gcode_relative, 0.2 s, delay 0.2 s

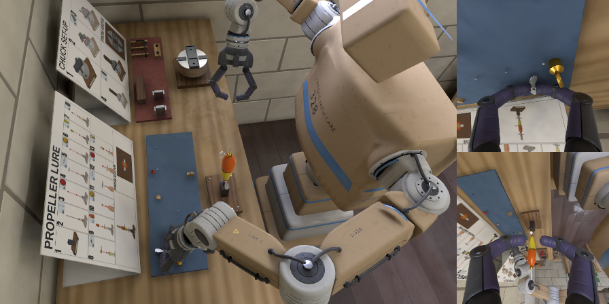R 318 -130 215, 12 48 -87, -97 25 0, 21, tips 0 -19 130, 0 18 131. L 556 196 9, 45 -13 -88, 28 96 1, 7, tips 0 13 129, 0 -11 129. Base. Camera 507 487 944, -17 -52 -84, -98 20 8

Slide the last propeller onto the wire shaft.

T1 G91 G1 X0.0 Y0.0 Z0.0 A0.0 B0.0 C0.0 S20.7
T2 G91 G1 X-10.0 Y-7.6 Z28.8 A-0.1 B0.2 C-3.1 S4.9
T2 M100 (thumb) 0.0 1.0 0.6
